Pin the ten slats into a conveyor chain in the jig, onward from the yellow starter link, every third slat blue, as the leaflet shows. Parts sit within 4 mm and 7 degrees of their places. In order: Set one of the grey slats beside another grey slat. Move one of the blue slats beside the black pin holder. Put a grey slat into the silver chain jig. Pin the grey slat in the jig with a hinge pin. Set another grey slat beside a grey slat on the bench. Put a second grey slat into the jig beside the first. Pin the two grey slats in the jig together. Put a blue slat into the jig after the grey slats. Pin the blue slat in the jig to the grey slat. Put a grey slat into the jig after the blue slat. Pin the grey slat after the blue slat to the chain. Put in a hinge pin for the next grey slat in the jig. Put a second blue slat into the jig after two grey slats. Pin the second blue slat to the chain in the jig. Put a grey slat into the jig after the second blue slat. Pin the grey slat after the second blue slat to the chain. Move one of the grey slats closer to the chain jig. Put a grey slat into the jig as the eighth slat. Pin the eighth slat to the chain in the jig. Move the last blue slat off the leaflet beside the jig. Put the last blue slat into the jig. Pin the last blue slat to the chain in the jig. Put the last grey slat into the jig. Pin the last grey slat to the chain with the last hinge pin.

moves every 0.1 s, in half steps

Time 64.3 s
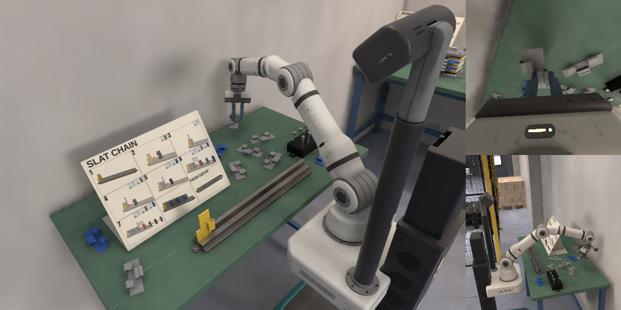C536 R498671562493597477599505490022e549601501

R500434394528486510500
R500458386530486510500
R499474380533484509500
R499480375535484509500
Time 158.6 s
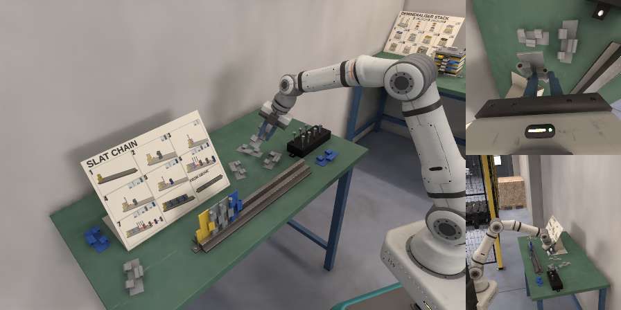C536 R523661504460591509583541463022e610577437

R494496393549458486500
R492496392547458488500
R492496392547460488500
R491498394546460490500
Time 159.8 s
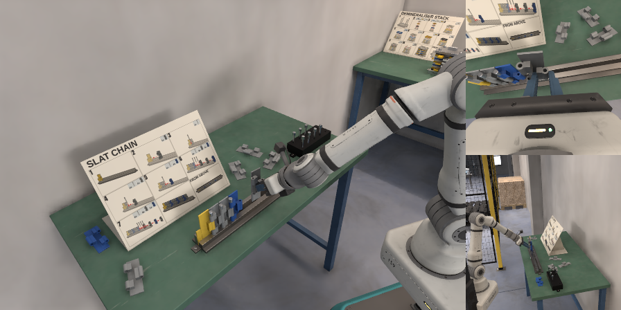C536 R517665439450567555576504564022e619568404

R474532503513488497500
R482522514
R489514511
hold
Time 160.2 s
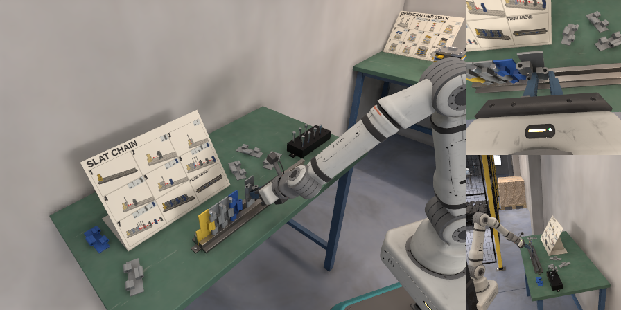C536 R512670440448564556573500568022e612570404

R499502502
R500500500
hold
hold
hold
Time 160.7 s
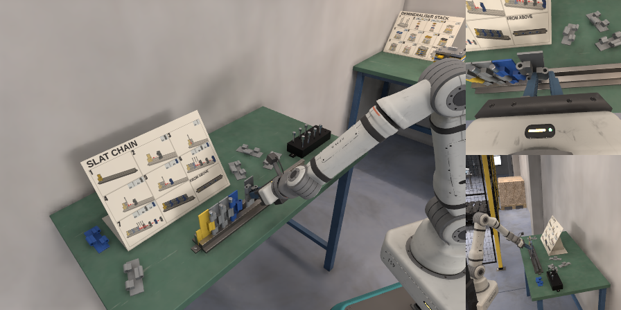C536 R512670440448564556573500568022e611570404

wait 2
R497500503
R494502509
R491506512
R489506511
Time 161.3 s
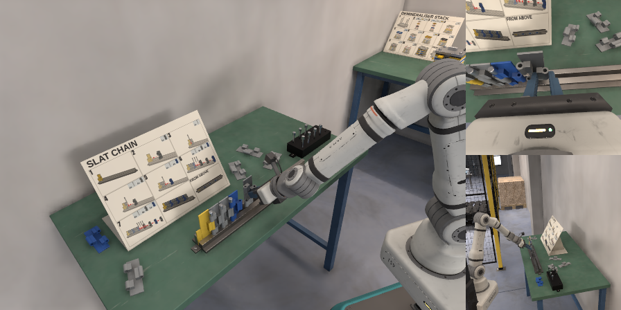C536 R511671442448564556573500568022e610570405

R490508506
R496512501
R500518500
R500522500499500502500
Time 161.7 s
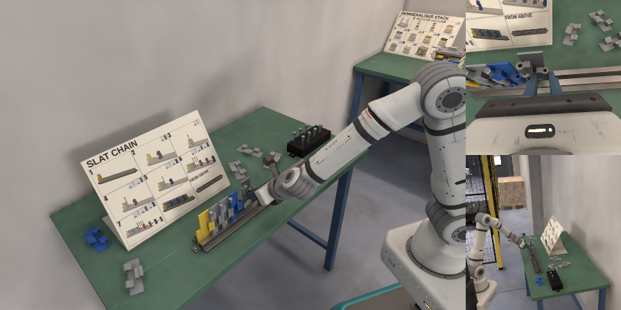C536 R510674443448564556573500568022e607571405

R501522498
R499518498
R497510497
R493504494
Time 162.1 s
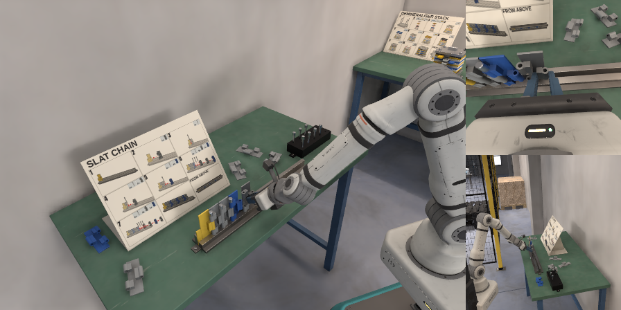C536 R509677442447564556573500568022e604573405

R491500489
R489500489
R490500491
R492500492
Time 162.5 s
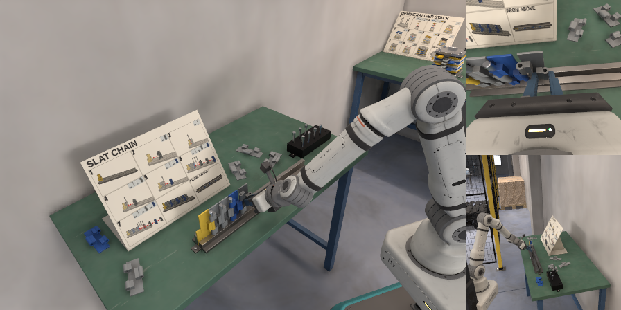C536 R507677440447564556573500568022e603573405

hold
R497500497
hold
hold
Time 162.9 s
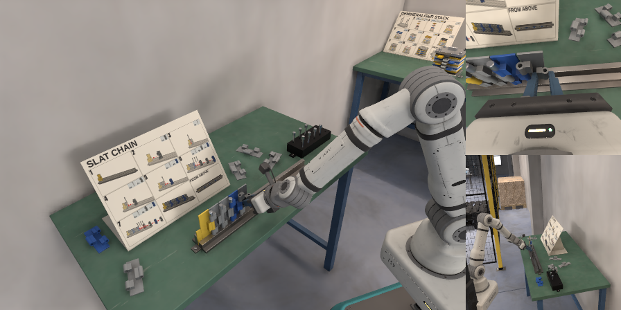C536 R507677439447564556573500568022e602573404

hold
R500500500500500500510
R500500500500500500508
hold
hold
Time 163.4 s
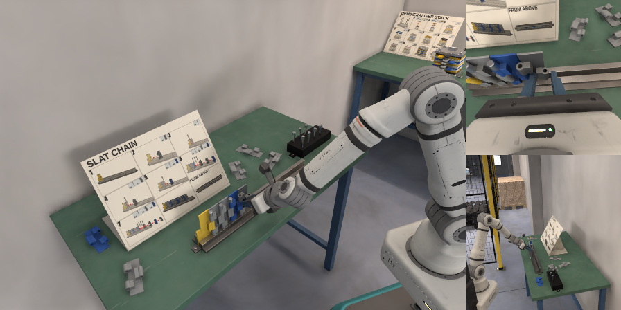C536 R507677439447564556573500568030e602574404

hold
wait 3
R511486489
R523472477
R537456471497500497500
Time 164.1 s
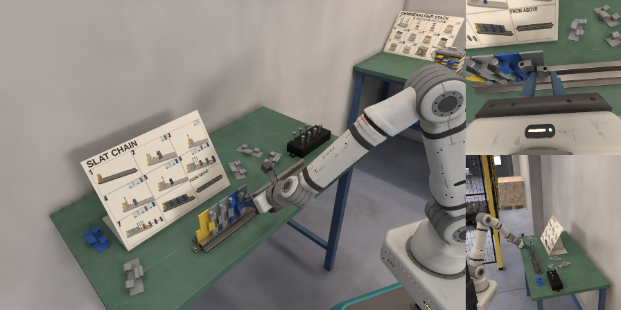C536 R508676438447564556573500568030e606572403

R546448477493500494500
R554442517489500489500
R561446558484500483500
R561460583480500482500
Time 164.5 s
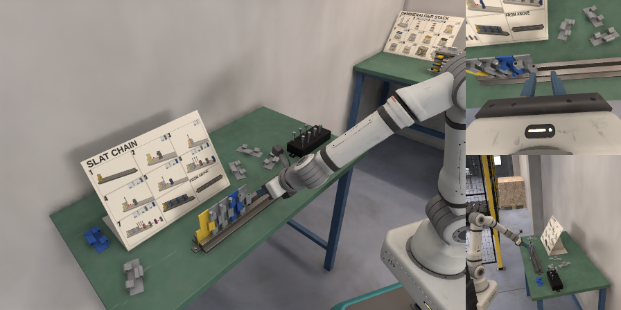C536 R518665438451570552573500568030e623567405

R559474587479500480500
R559486587479500480500
R561490589479500480500
R568492595478500475500
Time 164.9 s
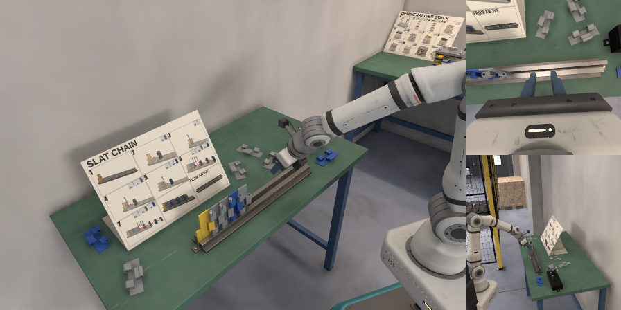C536 R533659459464585538573501568030e630565408

R572494600474500472500
R575496605472500474500
R577496606472500474500
R577496606474500474500
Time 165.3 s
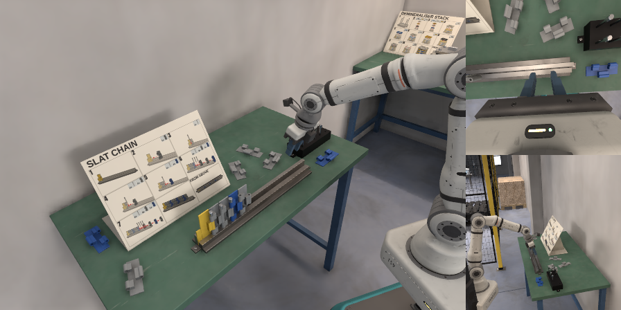C536 R548658481480596520573501568030e627567416

R577498606476500475500
R577498608478500475500
R576496610479500478500
R575496612488500484500
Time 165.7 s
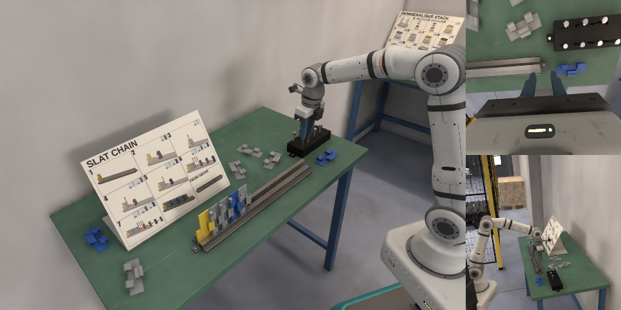C536 R564657503496600503573501568030e621572432

R574496611494502492500
R572494611499502496500
R569494612
R562500600
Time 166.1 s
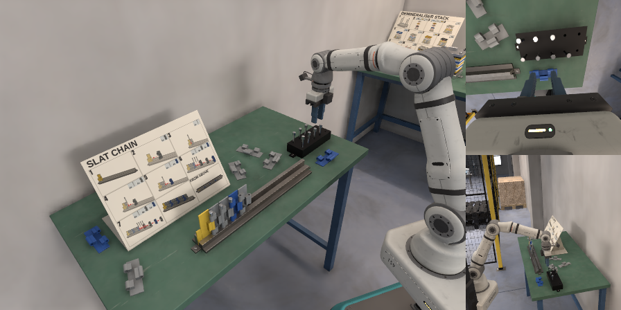C536 R577656524500600499573501568030e621578447

R552510583
R530524550
R511534522
R501530504
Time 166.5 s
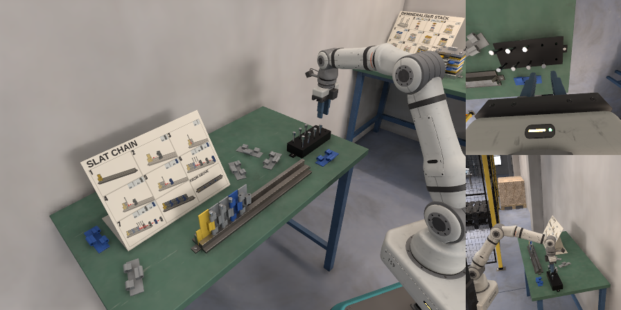C536 R586660539500600500573500568030e622582456

R502520501
R500510500
R500504500
hold
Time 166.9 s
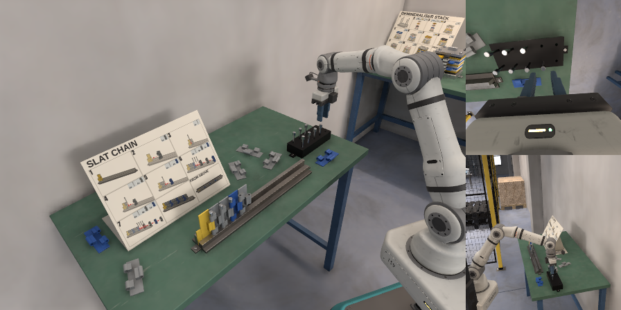C536 R586663539500600500573500568030e622583456

hold
hold
R501516498
R501532498499498502500
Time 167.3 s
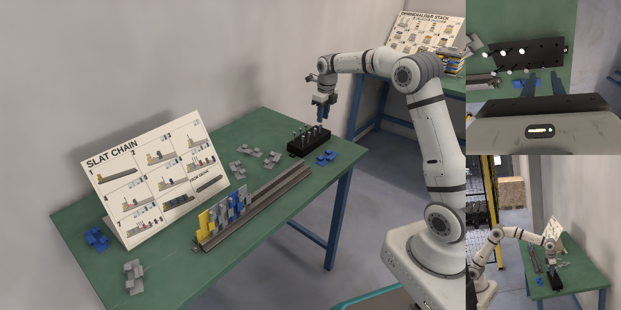C536 R586665539500600500573500568030e622583456

R500538500
R500534500
R501526498
R500518500
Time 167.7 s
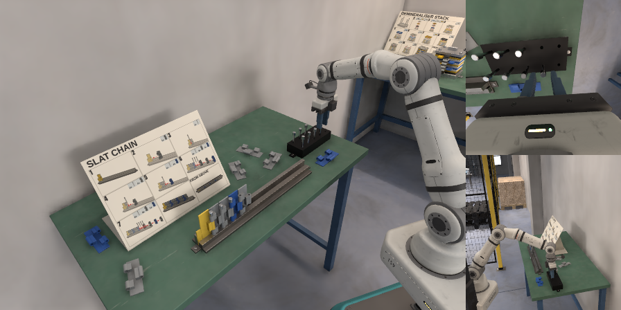C536 R586671539499600500573501569030e621584458

R500508500
R500504500
hold
R500500500500500500470
hold
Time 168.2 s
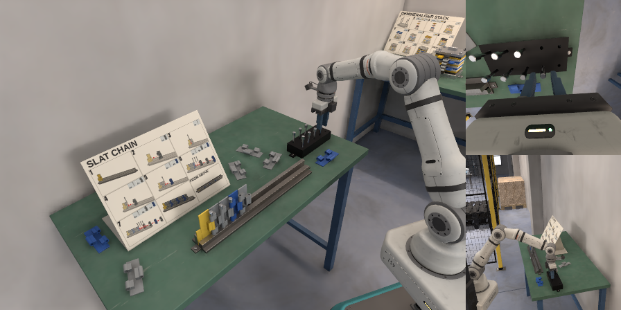C536 R586672539499600500573501569028e621584458

hold
hold
hold
hold
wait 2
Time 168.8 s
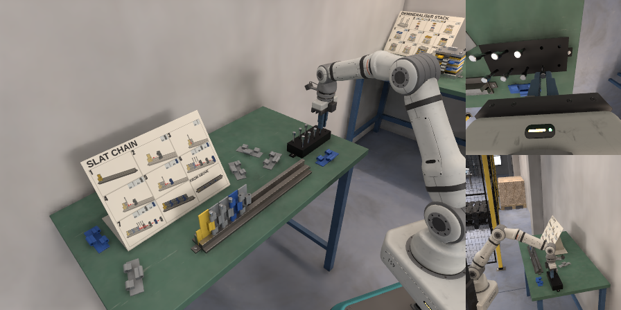C536 R586672539499600500573501569011e621584458

R500480500
R500458500
R500442500
R500436500
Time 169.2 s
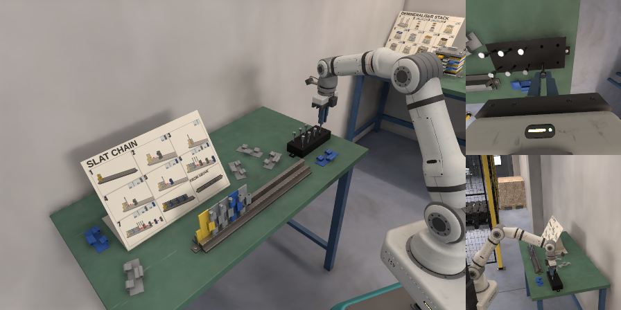C536 R586665539499600500573501569011e622583457

R500424500
R500410500
R500392500
R501378498
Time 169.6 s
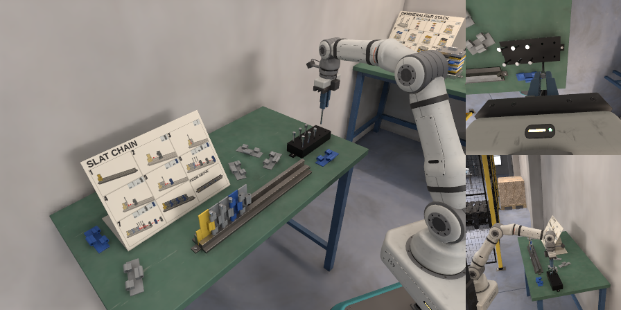C536 R586646539499600500573501569011e623581454

R496372493
R484382481
R458416449
R434452416
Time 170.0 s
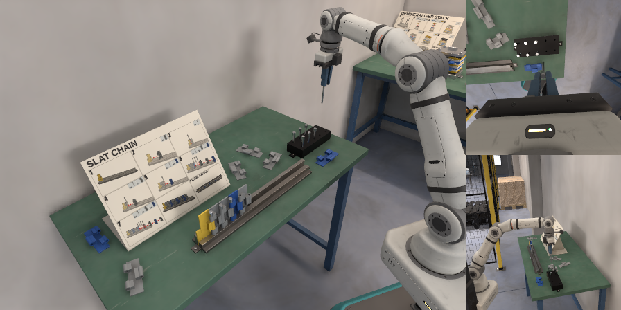C536 R584624536499600500573500568011e622580451

R421476396
R419486395
R418492397
R417494395
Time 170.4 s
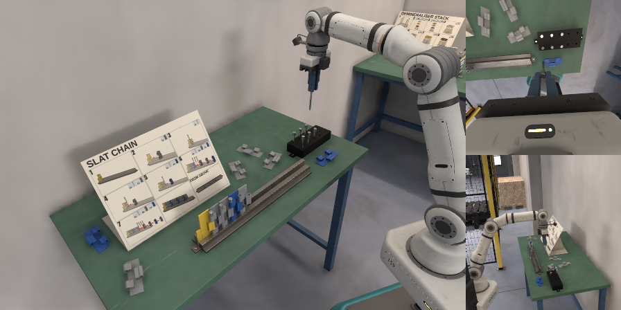C536 R568619515500600500573500569011e620574438

R417496395
R419498395
R419500395
R417502395
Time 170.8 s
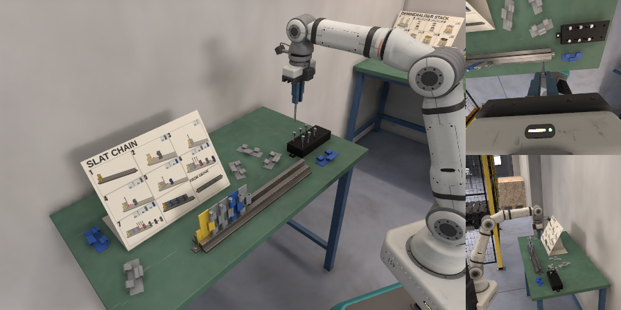C536 R548618489500600500573500568011e617571428

R416502396
R418504397
R419504395
R419508395
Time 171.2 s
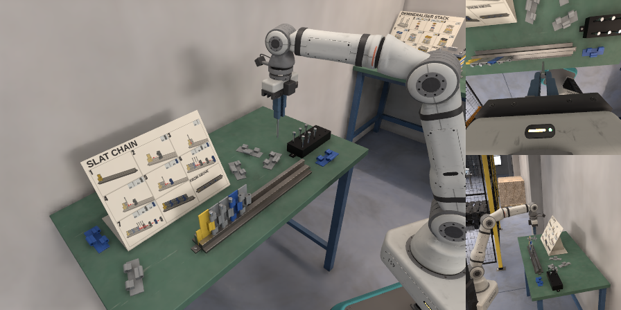C536 R531619467500600500573500568011e611572422

R418512397
R418516397
R420524398
R423536402
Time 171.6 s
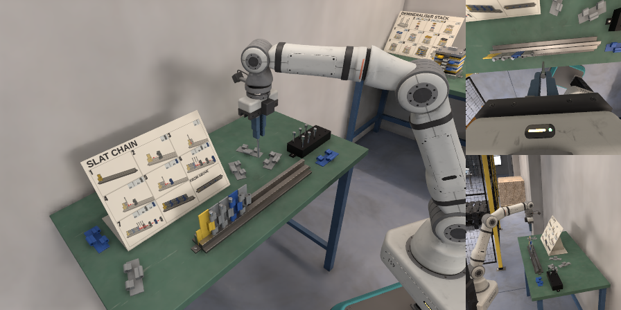C536 R514622445500600500573500569011e602575417

R433554420
R448566440
R464562465
R477546485
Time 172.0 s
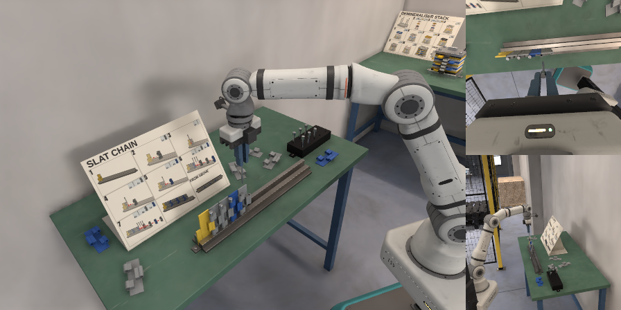C536 R503635431500600500573500569011e594579413

R486530498
R493520504
R497510505
hold
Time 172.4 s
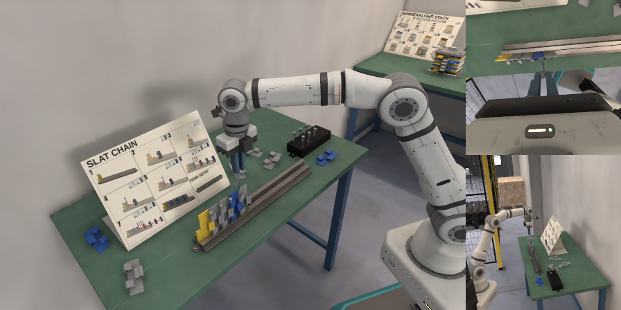C536 R501639431500600500573500569011e592580413

hold
hold
R500500500
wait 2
R503512503
R505524503502502499500
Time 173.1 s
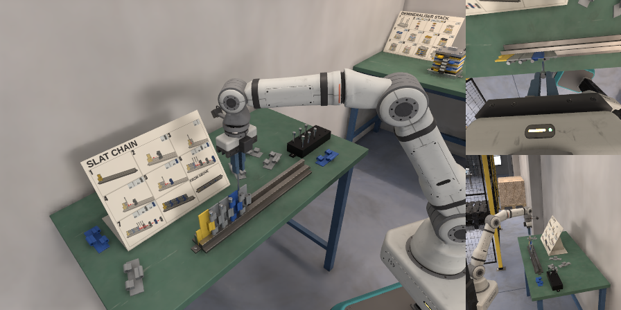C536 R501641432500600500573500569011e592580414

R505528503
R502524501
R502522501
R499524502
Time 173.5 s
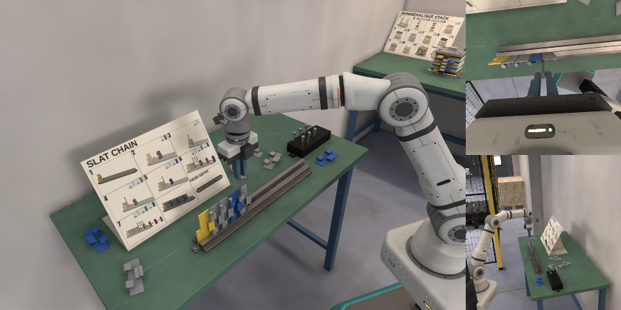C536 R502646432500600501573499568011e592580413

R500530500
R500536500
R500540500
R500546500
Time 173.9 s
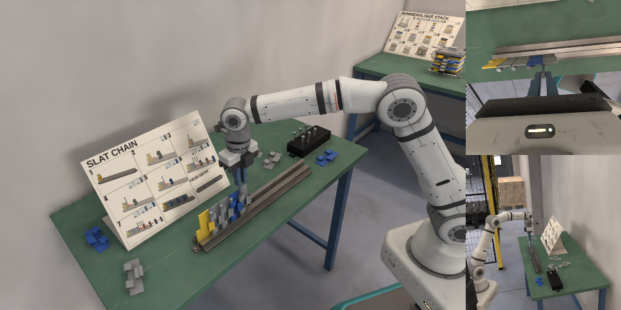C536 R501654432500600501573499568011e591580414

R500546500
R500542500
R500534500
R500524500
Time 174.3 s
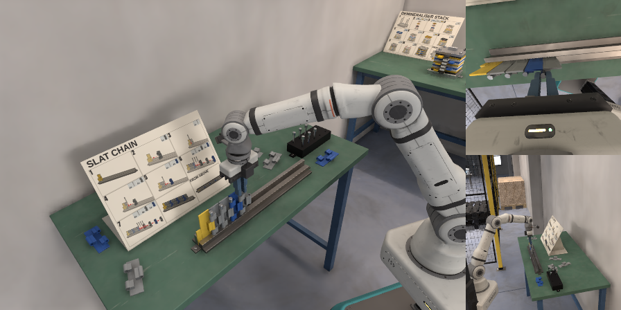C536 R501663432500600501573499568011e589581414

R500514500
R500508500
hold
hold
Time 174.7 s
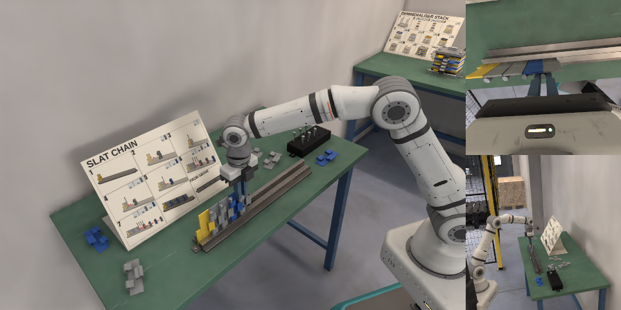C536 R501665432500600501573499568011e589582414

hold
R500500500500500500512
hold
hold
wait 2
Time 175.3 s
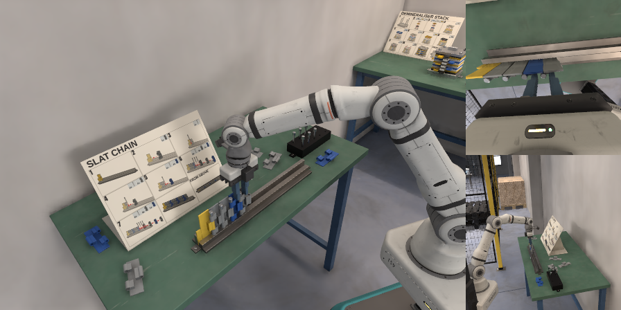C536 R501665432500600501573499568023e589582414

hold
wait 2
R502480501
R501460502498502501500
R503448513497514503500
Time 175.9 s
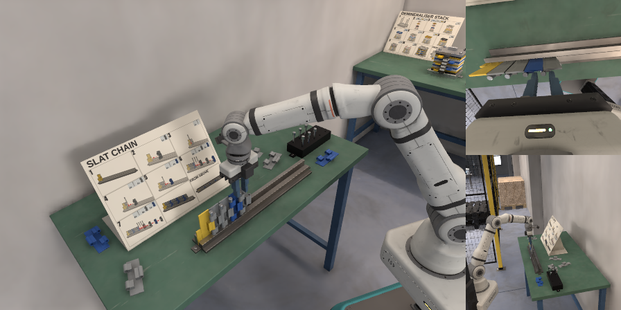C536 R501661432500600501574500567023e590581414

R505450528495528505513
R509472552490544508500
R514494572486556513500
R514508578484562512500
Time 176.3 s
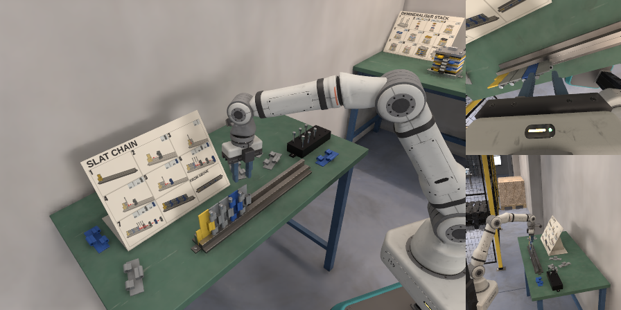C536 R503655440495600496588506548035e594579419

R513510574484564512500
R510512571486564513500
R510512571486564513500
R510510569486564513500
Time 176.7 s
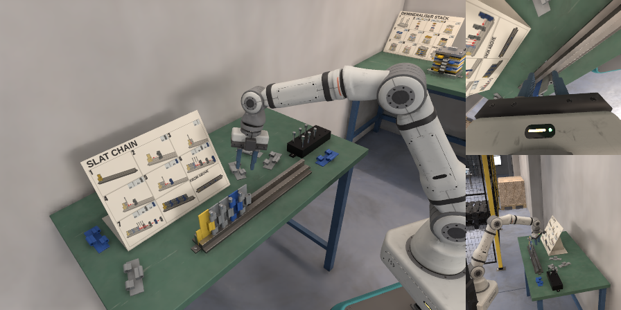C536 R505657458481598490598519495036e598579425

R511512567486564513500
R509510565486564513500
R509510565486564513500
R509512567486562513500
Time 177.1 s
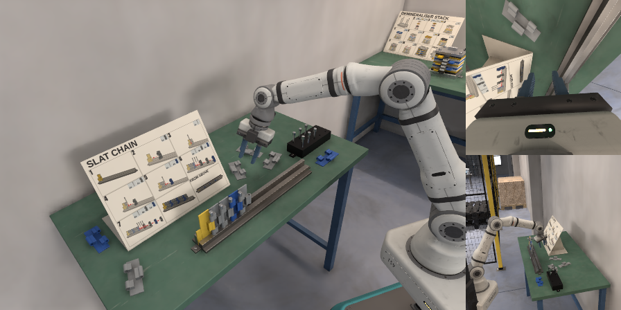C536 R507660472467594492582524449036e602578430

R511512567486562513500
R511512567486564513500
R511512567486564513500
R510512569486564513500
